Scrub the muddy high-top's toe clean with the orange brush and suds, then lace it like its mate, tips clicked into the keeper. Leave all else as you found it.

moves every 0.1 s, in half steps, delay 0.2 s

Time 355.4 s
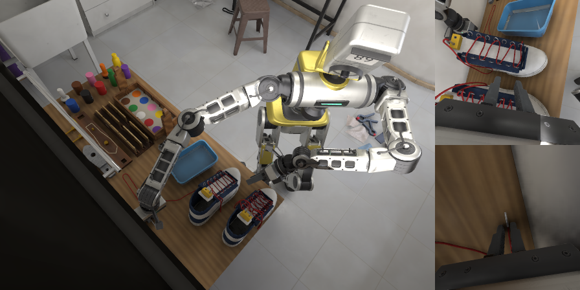C561 R449777317489599490428485432013e490706383 L544740344431572489554561559028e650677341

hold
hold
hold
R500504500500500500487
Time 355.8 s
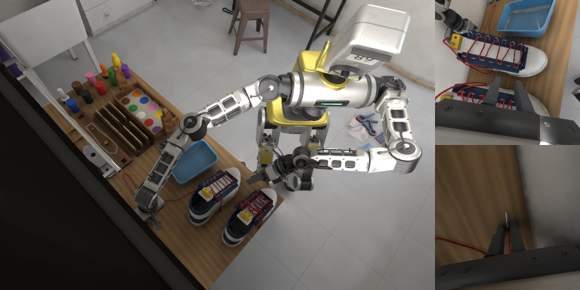C561 R449777317491599491429488430013e491706381 L545740345431571489554561559028e650677341

hold
hold
hold
hold
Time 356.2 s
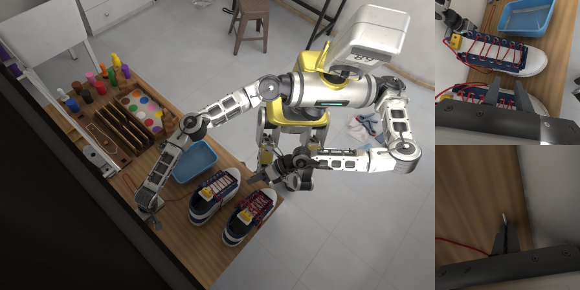C561 R449777317491599491429488430003e491706381 L544740345431572489554561559028e650677341

hold
R509502510503500497500
R519502519506500494500
R523500524510500491500
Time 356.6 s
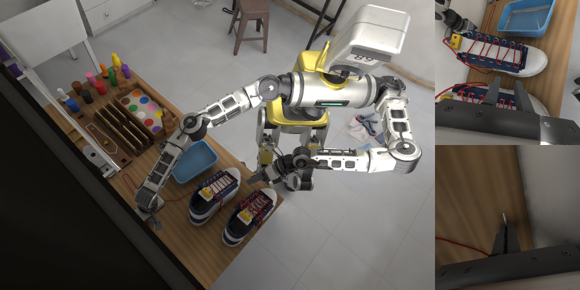C561 R449777317491599491429488430003e491706381 L544740345431572489554561559028e650677341

R520500523508500491510
R513500515504500494500
hold
hold
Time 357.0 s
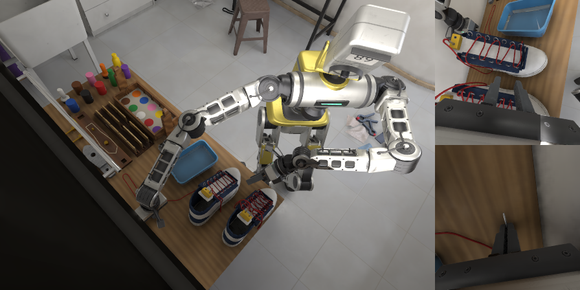C561 R453777321497600496429495430003e489706384 L544740344431572489554561559028e650677341

hold
R500502500
R500504500
hold
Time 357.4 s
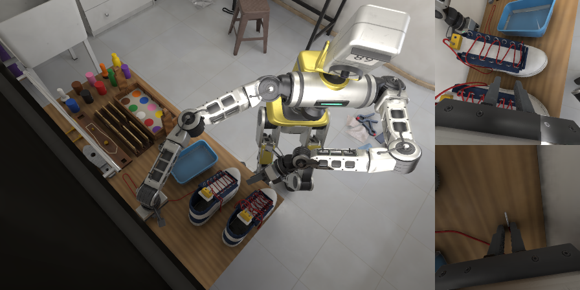C561 R454777322498600497429496430013e489705385 L544740344431572489554561559028e650677341

hold
R499502496
R500502494500500500487
hold
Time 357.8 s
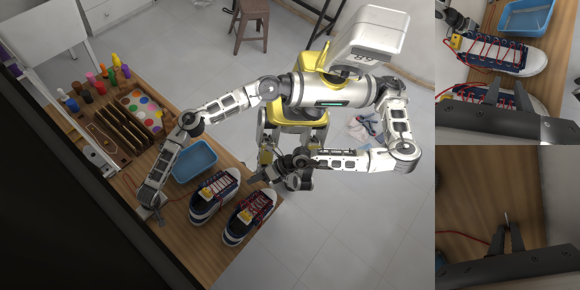C561 R454777322498600497429497430013e489706384 L544740344431572489554561559028e650677341

hold
hold
hold
hold
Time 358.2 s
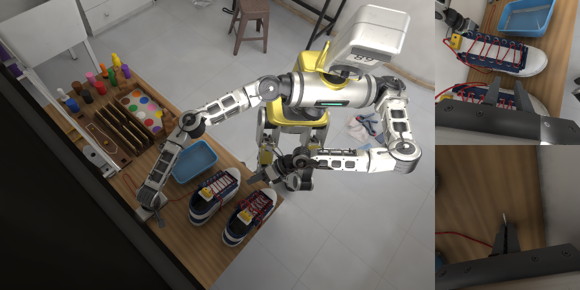C561 R454777321498600498429497430003e490706384 L544740344431572489554561559028e650677341

R509466510
R520434521
R534434539497500503500
R551456551494498506500
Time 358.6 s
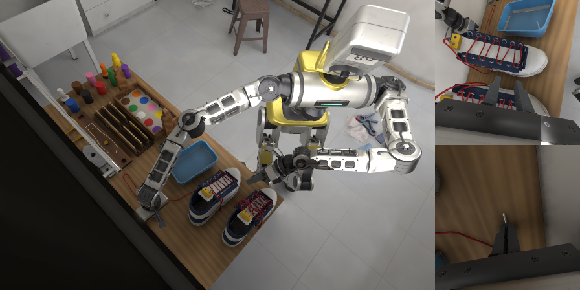C561 R455775322498600497429497430003e488704386 L544740344431572490554560559028e650677341

R559468556492496507500
R561472558494496506500
R562472560494496506500
R562472560492496507500e505430566
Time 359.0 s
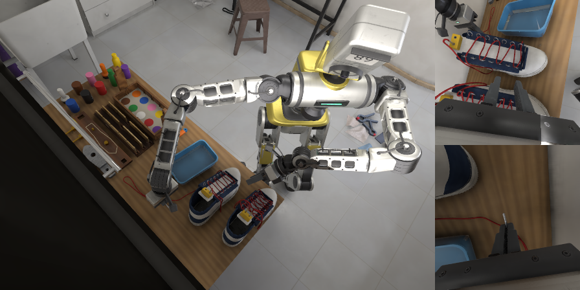C561 R464764332493599493430490429003e482690404 L544740344431572490554561559028e650677341

R562472560492496507500e511438564
R556474555491496505500
R534484533
R512494511
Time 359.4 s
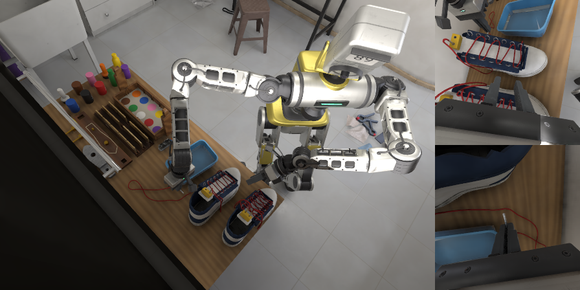C561 R478758345487598487433482428003e483675418 L544740345431572490554560559028e650677341

hold
hold
hold
hold
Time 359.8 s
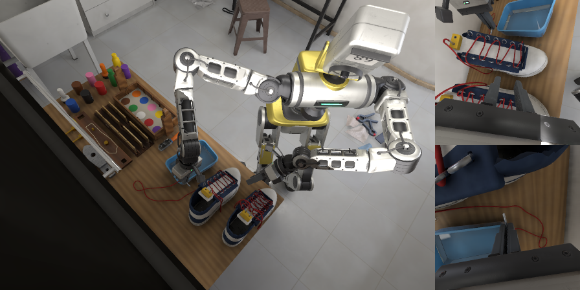C561 R482756349487598485434480427003e484670422 L544740344431572489554561559028e650677341

R499502498
R501500497 L502500499 B500500498
R501500496501498502500 B500500497
R501500496 L503500497500498500500 B500500495
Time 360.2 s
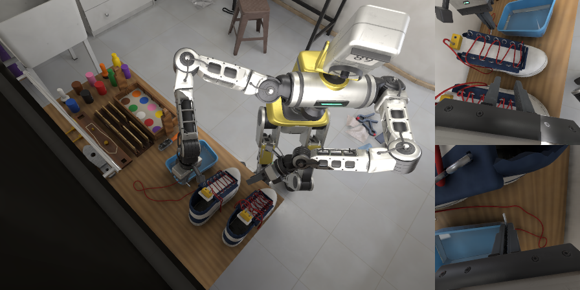C561 R482756349487598484434480427003e484670422 L544740344431572489554561559028e650677341

R504500494 L504500494 B500500493
R506500492 L505500496500498500500 B500500491
R506500487500498500500 L507500496500498500500 B500500490
R508500485500496500500 L510500492500496500500 B500500489
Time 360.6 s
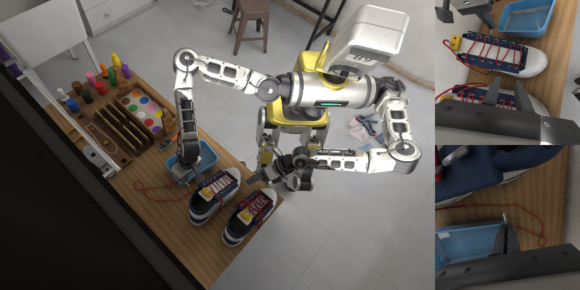C561 R481756350486598485434479428003e484672424 L544740345431571490554561558028e649677340

R511500482500496500500 L511500490500496500500 B500500487
R512500479500494500500 L511500490500496500500 B500500486
R511500477500494500500 L513500489500496500500 B500500484
R515500476500494500500 L515500487500494500500 B500500483
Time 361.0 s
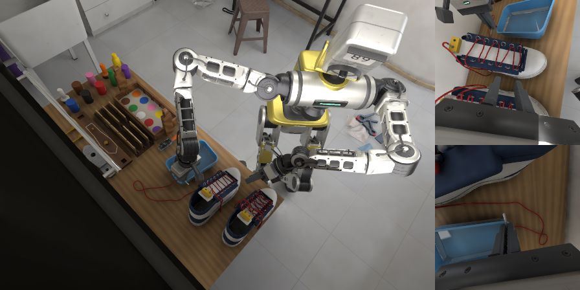C561 R481756351486598485433479429003e483673425 L543740346431571491555561558028e648677339

R516500472498494501500 L516500486500494500500 B500500482
R517500469500494500500 L518500485500494500500 B500500481
R519500468500494500500 L519502481500492500500 B500500479
R518500467500492500500 L521502480500492500500 B500500478
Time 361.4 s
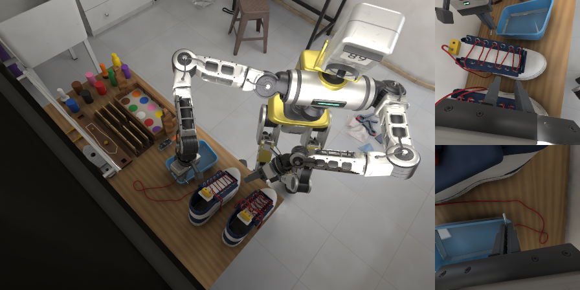C561 R480756352485598485433479429003e482677428 L542740346431571491555561557028e647678336

R520500464500492500500 L522500482500492500500 B500500478
R523500461500492500500 L523500482500492500500 B500500478
R523502461500492500500 L525500479500492500500 B500500477
R522500459500490500500 L524500477500492500500 B500500476
